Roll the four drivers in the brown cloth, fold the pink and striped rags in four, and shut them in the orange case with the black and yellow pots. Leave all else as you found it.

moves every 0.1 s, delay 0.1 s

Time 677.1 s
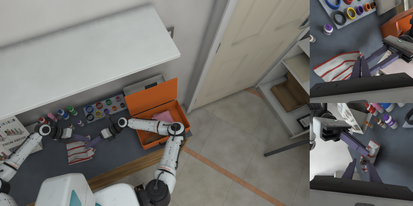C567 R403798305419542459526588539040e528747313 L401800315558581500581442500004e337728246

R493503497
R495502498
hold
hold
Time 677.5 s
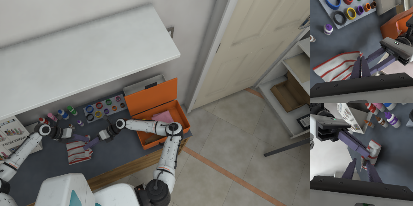C567 R401799304419542459526588539040e525748313 L401800315558581500581442500004e337728246

hold
hold
hold
hold
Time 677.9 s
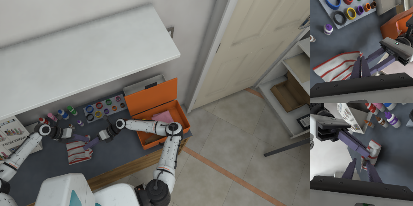C567 R401799304419542459526588539040e525748313 L401800315558581500581442500004e337728246

hold
hold
hold
hold
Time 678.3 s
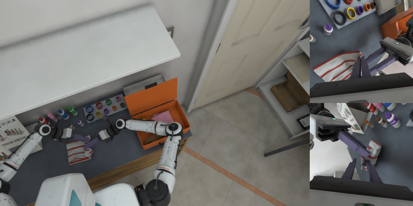C567 R401799304419542459526588539040e525748313 L401800315558581500581442500004e337728246

R500500500500500500494
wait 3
R500500500500500500494
hold
R500500500500500500494
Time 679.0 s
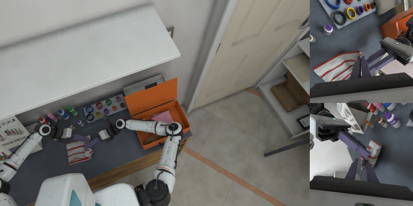C567 R401799304419542459526588539028e525748313 L401800315558581500581442500004e337728246

hold
R500500500500500500496
R499500499
R498500499
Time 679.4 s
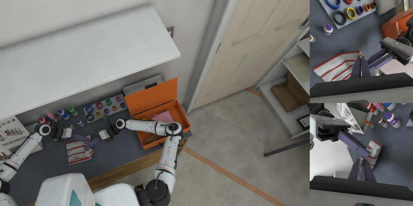C567 R401799304419542459526588539018e525748313 L401800315558581500581442500004e337728246

R497501498
R496502498
R495502497
R495502498
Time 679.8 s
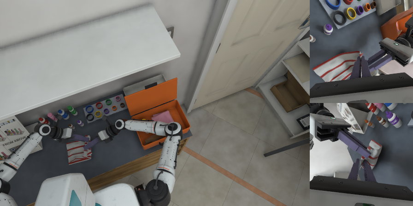C567 R400799303419542459526588539018e524748313 L401800315558581500581442500004e337728246

R497501499
hold
hold
R500500500500501500500
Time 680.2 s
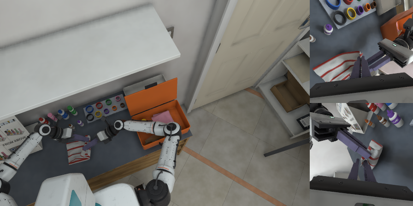C567 R398800302419542459526588539018e523749313 L401800315558581500581442500004e337728246

R500500500500504501500
R500500500501508502500
R499500500502512502500e512495498
R499500500502514502500
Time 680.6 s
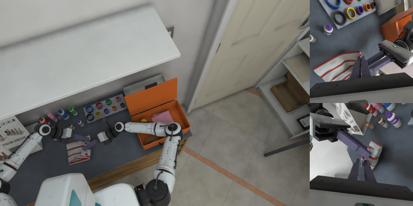C567 R398800302416541465527588538018e525749312 L401800315559581500581441500004e337728246

R499500500502515503500
R499500500502514503500
R499500501502513503500
R500500501502510502500
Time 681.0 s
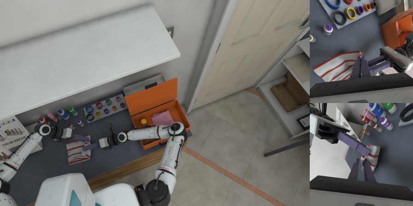C567 R398800302409538485532589534018e529746313 L401800315559581500581441500004e337728246

R500500500501506501500
hold
hold
hold
